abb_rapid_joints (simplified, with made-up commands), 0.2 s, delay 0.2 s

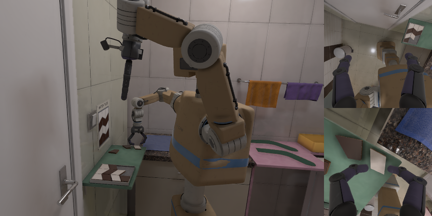R joints 110 87 -124 109 -76 -4 -82, 250 -522 24, 0 0 -100, -98 -22 0, 41, tips 0 -29 130, 0 29 130. L joints 160 13 -146 66 78 116 13, 334 195 513, 15 0 -99, 0 -100 0, 126, tips 0 75 146, 0 -74 147. Torso joints 679. Base. Camera 329 816 604, -18 -96 -22, -98 17 4
T_ROB_R: MoveAbsJ [109.5,87.4,-124.1,109.1,-75.6,-4.1,-81.7], v10, fine, tool0;
T_ROB_R: g_MoveTo 41.1;
T_ROB_R: Set_thumb [0.0,-29.1,130.0];
T_ROB_R: Set_index [0.0,28.6,130.4];
T_ROB_L: MoveAbsJ [160.4,12.6,-146.3,65.8,78.2,115.5,13.2], v10, fine, tool0;
T_ROB_L: g_MoveTo 126.1;
T_ROB_L: Set_thumb [0.0,74.6,146.0];
T_ROB_L: Set_index [0.0,-74.1,146.5];
Set_torso [679.3];
Set_base [0.0,0.0,0.0];

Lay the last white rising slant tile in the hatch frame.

T_ROB_R: MoveAbsJ [107.5,86.9,-125.2,108.3,-72.6,-4.8,-81.7], v60, fine, tool0;
T_ROB_R: Set_thumb [0.0,-29.3,130.3];
T_ROB_R: Set_index [0.0,29.1,130.3];
Set_base [0.1,0.0,0.0];
